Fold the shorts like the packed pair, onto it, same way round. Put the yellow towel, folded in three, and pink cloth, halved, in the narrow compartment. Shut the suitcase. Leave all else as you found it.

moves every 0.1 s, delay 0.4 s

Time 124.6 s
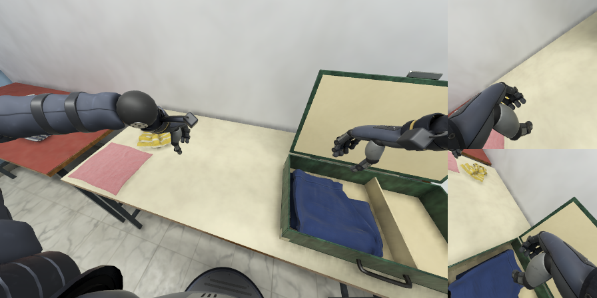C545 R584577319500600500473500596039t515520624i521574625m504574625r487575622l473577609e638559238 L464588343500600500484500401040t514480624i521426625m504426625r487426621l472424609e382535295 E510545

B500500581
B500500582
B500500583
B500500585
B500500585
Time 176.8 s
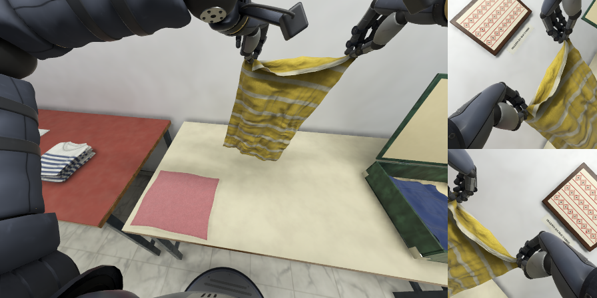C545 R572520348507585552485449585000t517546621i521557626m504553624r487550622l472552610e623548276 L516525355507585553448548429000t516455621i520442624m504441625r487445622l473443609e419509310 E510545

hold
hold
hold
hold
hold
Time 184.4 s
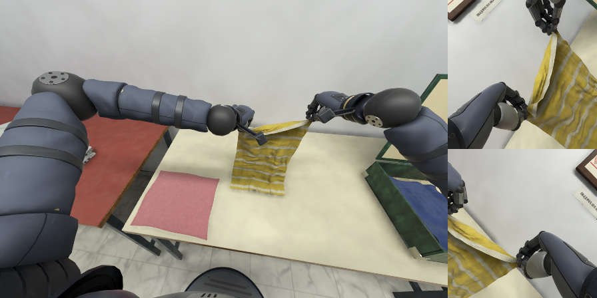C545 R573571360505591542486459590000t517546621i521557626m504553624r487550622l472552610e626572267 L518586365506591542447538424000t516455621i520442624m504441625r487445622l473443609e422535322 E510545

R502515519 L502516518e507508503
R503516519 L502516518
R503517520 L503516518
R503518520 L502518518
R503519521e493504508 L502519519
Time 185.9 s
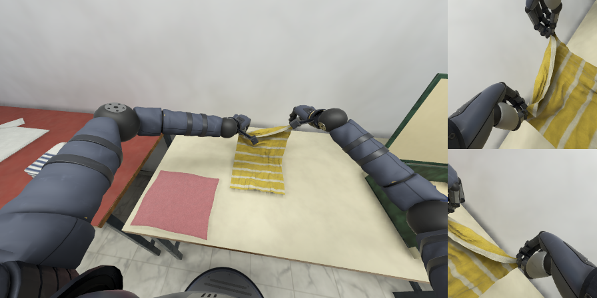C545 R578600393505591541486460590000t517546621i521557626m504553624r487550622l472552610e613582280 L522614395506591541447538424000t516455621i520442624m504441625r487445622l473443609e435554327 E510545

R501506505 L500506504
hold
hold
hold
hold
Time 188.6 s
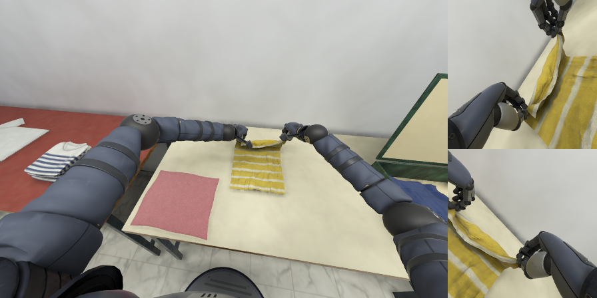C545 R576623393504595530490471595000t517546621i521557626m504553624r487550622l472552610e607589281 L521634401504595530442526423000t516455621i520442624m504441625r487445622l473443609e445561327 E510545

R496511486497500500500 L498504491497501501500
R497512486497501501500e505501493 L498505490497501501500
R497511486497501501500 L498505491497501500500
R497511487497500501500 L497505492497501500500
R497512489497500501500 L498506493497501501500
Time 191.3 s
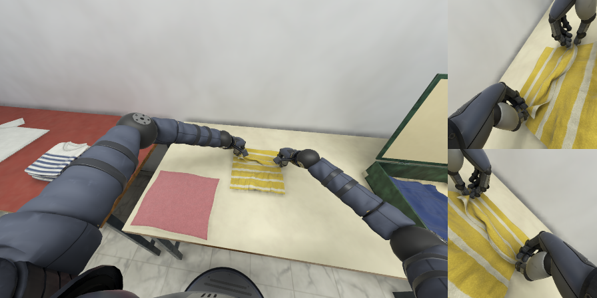C545 R571646372502599512495488599008t515536624i521559625m504559625r487559622l472560610e610598271 L518646388501599512436510424001t516458622i521442624m504441625r487442622l473440609e444560327 E510545

R500498499t500496500m500504500r500504500l500504500 L500498499t500503500i500497500
R500498499499500501500t500495500i500504500m500504500r500504500l500504500 L500497499t500504500i500495500m500496500r500495500l500495500
R500497499t500496500i500504500m500504500r500504500l500504500 L500497499
R500494499t500496500i500504500m500504500r500504500l500504500 L500494499500499500500t500505500i500496500m500496500r500495500l500496500
R500491499500499500500t500496500i500504500m500504500r500504500l500504500 L499491498499498500500r500497500
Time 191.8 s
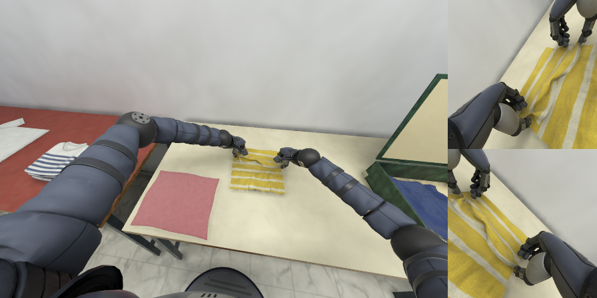C545 R572645372502599511496489599021t515529624i521565625m504565625r487566622l472567610e610597271 L518645388501599511436509424021t515471625i521435625m504435625r487435622l473433609e443559327 E510545

R500487498t500496500i500504500m500504500r500504500l500504500 L499487496499497500500t500505500i500496500m500495500r500496500l500496500
R499484497499499500500t500496500i500504500m500504500r500504500l500504500 L499485495t500503500m500497500
R498483496t500496500i500504500m500504500r500503500l500504500 L499484494500498500500t500504500i500495500m500496500r500496500l500495500
R498484495t500496500i500504500m500504500r500503500l500504500 L498484494499498499500t500503500i500497500
R498487495499499500500t500496500m500503500r500503500 L499488492499498499500t500505500i500496500m500496500r500496500l500496500e494488499
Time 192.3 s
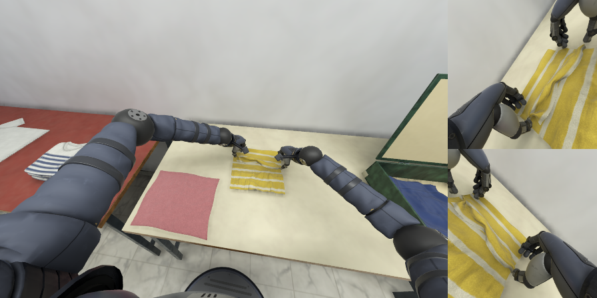C545 R571642371501599510495490599035t515522624i521572625m504572625r487573622l472574610e611596271 L518642388501599510438508422033t515478624i521429625m504429625r487428622l473427609e442557327 E510545

R499491494i500502500m500502500r500503500l500502500 L498491491499497500500
R498496492499499500500 L498496488499496500500i500498500m500497500l500498500
R496499489499499500500t501499500i500501500m500501500l500501500 L498499485499496500500i500498500r500498500
R494501485499499500500 L498501479498496500500i500499500l500499500
R494501482498498500500t500499500i500501500m500501500r500501500 L497501474498496500500t500501500i500499500l500499500
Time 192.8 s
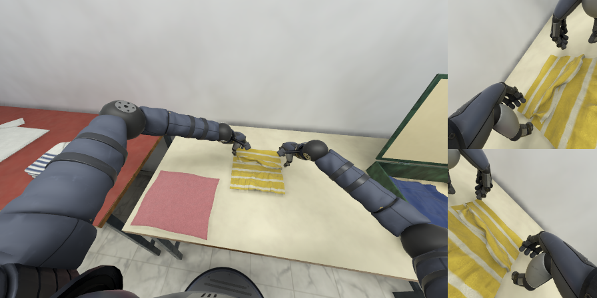C545 R571635369501600509494491599045t515517624i521577625m504577625r487577622l472580610e613593271 L517635385502600509441509420044t515482624i521424626m504424625r487423622l473421609e439552327 E510545

R494501479 L497501470499496500500
R492502477499499501500t500499500l500501500 L497502468499495500500i500499500m500499500l500499500e493500499
R492502477499498501500 L496502467498495500500e494499499
R492502478498498500500t500499500i500501500m500501500r500501500 L496502468498496500500t500501500r500499500l500499500e494502499
R493503480498498500500 L497503471498496500500e494504499
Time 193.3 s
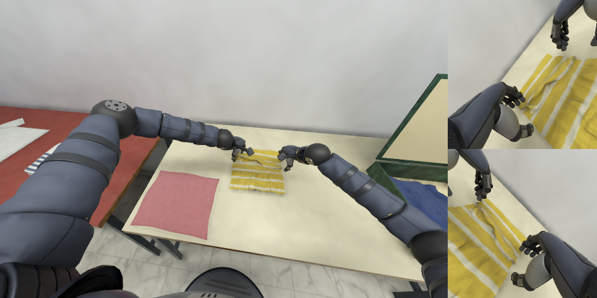C545 R568634361501600507492493599049t515515624i521579625m504579625r487579622l472581610e616593268 L516634373501600507448506415049t515485624i521421625m504421625r487420622l473419609e434551327 E510545

R494503482t500499500l500501499e506498492 L497503474498495500500i500499500e498503500
R496503485498499500500 L498503479498495500500
R497502489498498500500l500501500 L499503485498496500500
R497505492 L499505490
R499506495 L499507495500499500500
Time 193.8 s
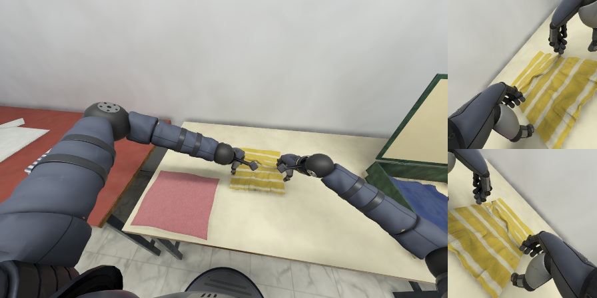C545 R564635349500600504489496599051t515514624i521580625m504580625r487580622l472582610e619594262 L514635356501600504456504411051t515486624i521420625m503420625r487420622l472417609e430552326 E510545

R500508497 L499509496
R500510497 L500510496499499500500
R500511497 L500510497
R500510498499500500500 L500510498
R499509498 L499509498
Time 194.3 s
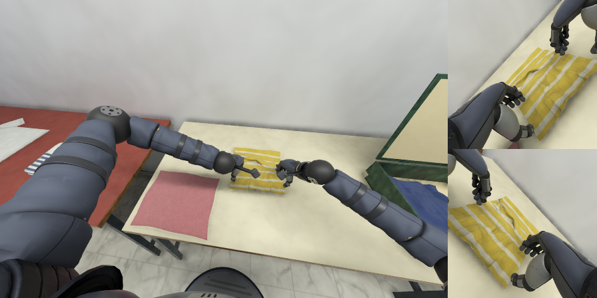C545 R563637344500600503487497599051t515514624i521580625m504580625r487580622l472583609e621594259 L514637350501600503460503408051t515486624i521420625m503420625r487419622l472417609e430554326 E510545

R499507498 L499507499
hold
L500501499
hold
R500500500
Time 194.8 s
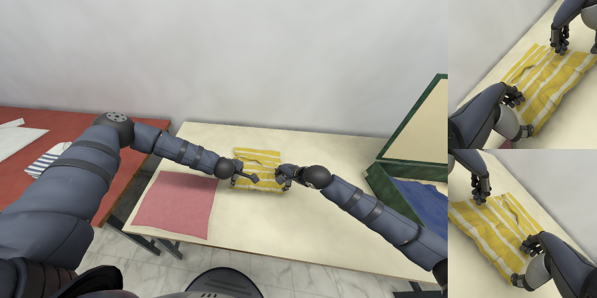C545 R563643343500600502487498599051t515514624i521580625m504580625r487580622l472583609e621596257 L513643348501600502461502408051t515486624i521420625m503420625r487419622l472417609e431558326 E510545

L500500500
R500503501 L500503501e505497501
R500506501 L500506501e505499501
R500508501 L500507501e503504500
R500508502 L500508501e500508499
R500508502 L500508501e503506500
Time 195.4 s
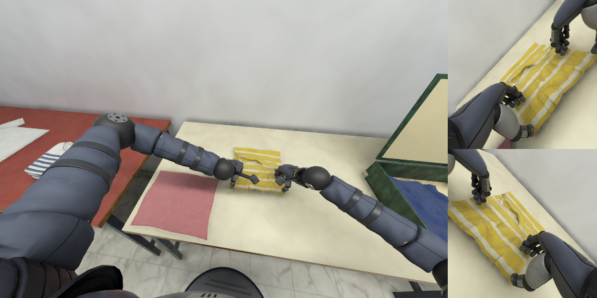C545 R563644342500600502487498599051t515514624i521580625m504580625r487580622l472583609e620596257 L513644348501600502461502408051t515486624i521420625m503420625r487419622l472417609e431559326 E510545

R500508501 L500508501e503505500
R500507500 L500506501e503504500
R500505500 L500504500e501505499
L500503499
hold
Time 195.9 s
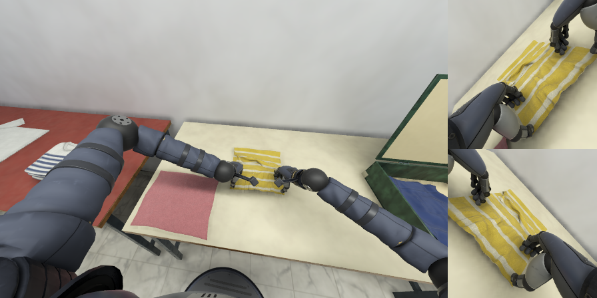C545 R563647343500600502487498599051t515514624i521580625m504580625r487581622l472583609e620597257 L514648349501600502461502408051t515486624i521420625m503420625r487419622l472417609e432561326 E510545

Lt501501500
hold
Rt501500500r500497500l500497500 Lt501500500i500501500r500503500l500503500
Rt501506500i499497500m500499500r500494500l500494500 L499503500t501494500i500503500m501502500r500506500l500506500
Rt501511499i499495500m500497500 Lt501490499i500505499m501503499
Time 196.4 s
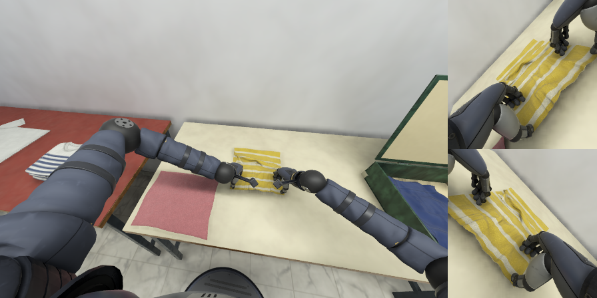C545 R563650344500600502487498599051t514514624i521580625m504580625r487581622l472583609e619598257 L514650349501600502461502408051t514486624i521420625m503420625r487419622l472417609e432563326 E510545

Rt502514499i500493500m500496500 Lt502487498i500506499m500504499
Rt501514498i500493499m500495499r500497500l500497500 Lt501487498i500506499m500504499r500503500l500503500
Rt501508499m500496500r500496500l500496500 Lt501492499m500503500r500503500l500503500
Rt500503500i500497500m500497500r500496500l500495500 Lt500497500i500503500m500503500r500504500l500504500
Rt500498501i500500501r500499500l500498500 Lt500501501r500504500l500504500
Rt499494501i500502501r500501500l500501500 Lm500502500r500504500
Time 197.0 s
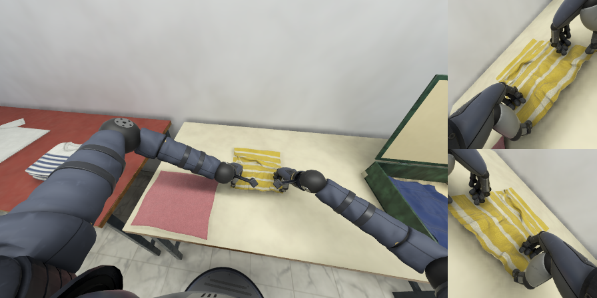C545 R563650344500600501487499599036t515524623i521574625m504577625r487575622l472577609e619598257 L514650349501600502461502408037t515477623i521425625m504424624r487425622l472423609e432563326 E510545

Rt499491502i500503501r500503500l500503500 Lt500503501l500502500
Rt499493501i500501500m500498500r500501500l500501500 Lt500501501m500502501l500502500
Rt500493501 Lt500496500i500503500m500503500r500501500
R501502499501500500500t500497501i500497500m500497500r500497500l500498500 Lt500494499i500505500m500503500
Rt501505500i500497500m501500500r500495500l500495500 L500502500501499500500t501488497i500508499m500505499r500502500l500502500
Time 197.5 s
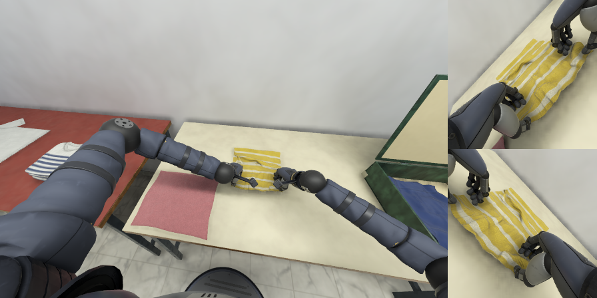C545 R563650344500600502487498599030t515528623i521571625m504573625r487572622l472574609e619598257 L514650349501600502461502408029t516472623i521429624m504427624r487431622l472429609e432563326 E510545

Rt501513498i500494499m500499500 Lt501488497i500507499m500505499r500503500l500503500
Rt502520495i500490498m500496499r500496500l500496500 Lt501492498r500503500l500503500
Rt501517495m500495499r500497500l500497500 Li500504500m500503500r500504500l500504500
R500501500501500500500t501511497i500493499m500495499r500496500l500496500 Lt500500501i500502500
Ri500496499m500496500r500496500l500496500 L499501500501500500500t500499501i500502500m500503501r500503500l500503500
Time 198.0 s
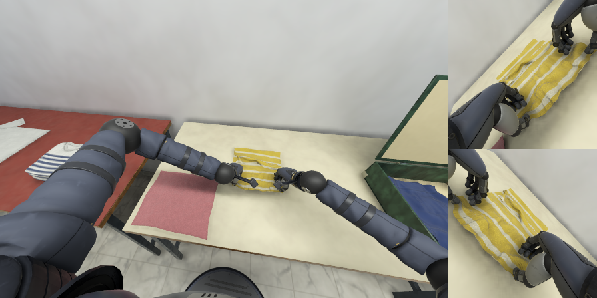C545 R563650344500600503487497599030t515526624i521570625m504571625r487569622l472571609e619598257 L514650349501600503462503408015t516464621i521435624m504432624r487433622l472431609e432563326 E510545

Rt500503500i500496499m500496500r500496500l500496500 Li500502499m500503500r500503500l500503500
Rt500503499i500496499m500496500l500497500 Lt500497499i500503499m500503499
R500500500501500500500t500504499i500495499r500497500l500497500 Lm500503500r500503500l501503500
Rm500497500 Lt500497499i500502500
Rt500505499i499494499r500498500l500498500 L500500499501500499500t500494498i499504500m500503500
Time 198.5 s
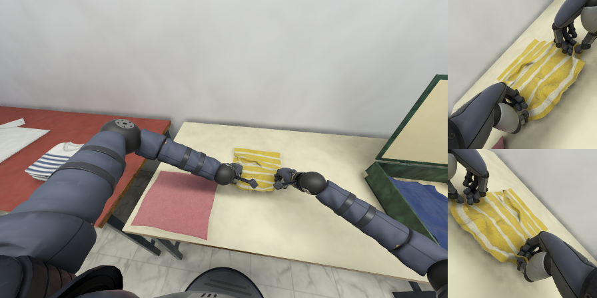C545 R563650343500600503487497599003t517545619i521560623m504565624r487564622l472566610e619599256 L514650349501600503462504408006t517459621i521440624m504436624r487438622l472436609e432564326 E510545

R500501500501500500500t500506498m500497499r500498500l500498500 Lt500494498l500501500
Rt500507498i500493498m500497499r500498500l500498500 Lt500494498i500505499m500503499r500501500l500501500
Rr500498500l500498500 L500501500501500500500t500494498i500506498m500503499r500502500l500502500
R500501500501501501500i500492498 Ll500502500
Rt500508497m500497500r500498500l500498500 Lm500502500r500502500l500502500
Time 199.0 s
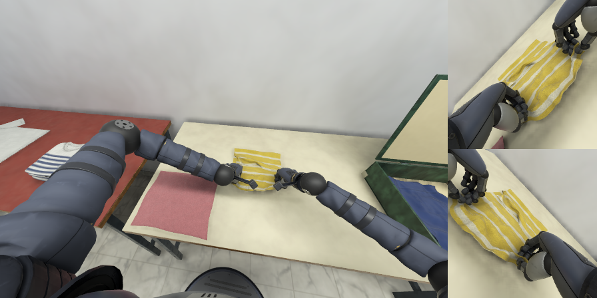C545 R563650344500600505487495599000t517545620i521559624m504561624r487560622l472562610e619599256 L513650349502600505462505408000t517455620i521443624m504440624r487442622l473440609e432564326 E510545

R500501500501500500500 L500500500501500500500t501494498i500506498m500502500r500502500
R500501500i499491497m500497499 Ll500501500
Rt500509496m500497499r500498500l500499500 L500501500501500499500l500501500
R500501500501500500500 Lt501494498i499507498m500502500r500501500l500501500
hold
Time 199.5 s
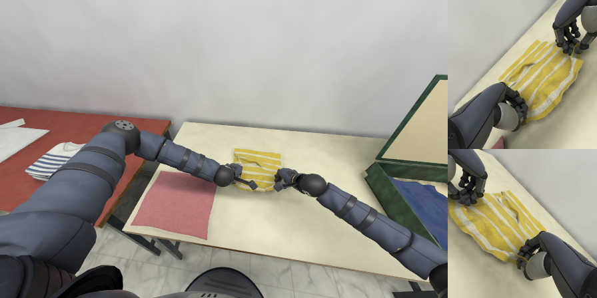C545 R563650344499600507487493599000t517545621i521559625m504559624r487557622l472559610e619599255 L513650349502600506462506408000t516453620i521444624m504444623r487444622l473442609e432564326 E510545

Rm500497499 Lr500501500l500501500
Rt501510496i500490497 Lt501493497i500508497r500501500l500502500
Lm500502499r500501500
Rl500499500
Lr500501500
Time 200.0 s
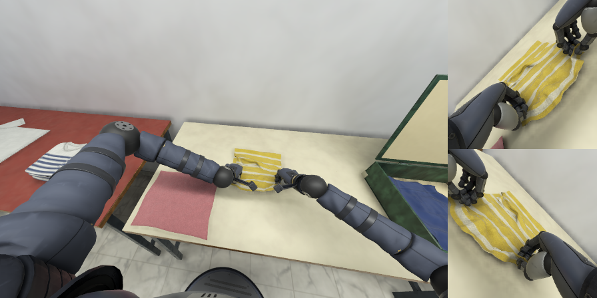C545 R563650344499600508487492599000t516545621i520559625m504559624r487555622l472558610e620599254 L514650349503600507462508408000t516452620i521444624m504446624r487446622l472444609e431565326 E510545

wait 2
R500499500 L500499500
R500497500499500500500 L500497500
R500495501 L500494501
R500493501m500497499 L500493501
R500492501 L500493501499500501500
R500492501499500500500 L500492501
R500492501r500499499 L500492501t499507504i499501501m500501502r500506500l500505500
R500492501 L500492501
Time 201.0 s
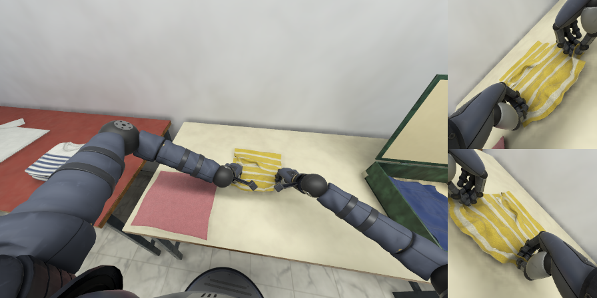C545 R563649343499600507487493599000t517545621i521559625m504558624r487555622l472557609e620599254 L514649349503600507462508408000t516452620i522444624m504446623r487447622l472446609e431564325 E510545

R500493501 L500493501499500500500t500505504i500503501m500502502r500501500l500501500e500492501
R500493500499500500500 L500493500t500500501i500505500m500503500
R500494500 L501495500t501500500i500503500m500501500
L500497501t501490497i499505498m500503499l500499500
Lt502483493i499508496m500505497
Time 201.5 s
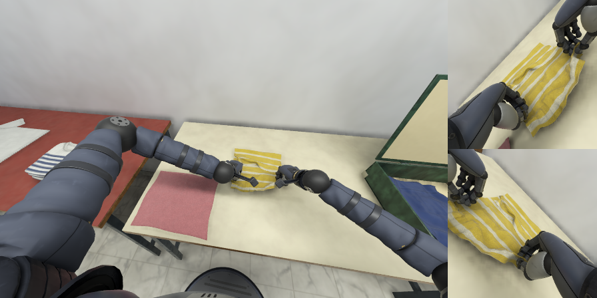C545 R563645344499600506487494599000t516545621i521559625m504558624r487555621l472557609e620597256 L513645349502600506462507408000t515457623i521444625m504447625r487452622l472449610e431561326 E510545

Lt502484494m500505498
R500500500 Lt501494498i500504498m500502499
Lt501497499i500503499m501500500r500499500l500499500
Lt501500500i500502500m500499500r500498500l500498500
L501501500t500510500i500494500m500491500r500492500l500491500
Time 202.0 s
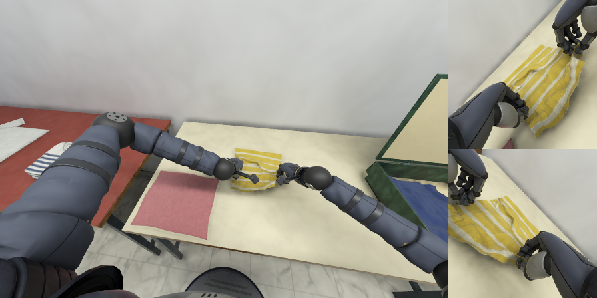C545 R563642344499600505487494599000t516545621i521559625m504558624r487554621l472557609e620596257 L514642350502600505462506408000t515457624i521447625m504449625r487450622l472448609e431559326 E510545

Lm500493500r500494500l500492500
L501501500t500510501i500493500m500491501r500491500
L501501501m500496500r500495500l500496500
Lt500508500i500493500m500492500r500491500l500492500
L501501500499500500500t500504500i500496500m500496500r500496500l500495500
Lt500507500i500493500m500493500r500493500l500493500
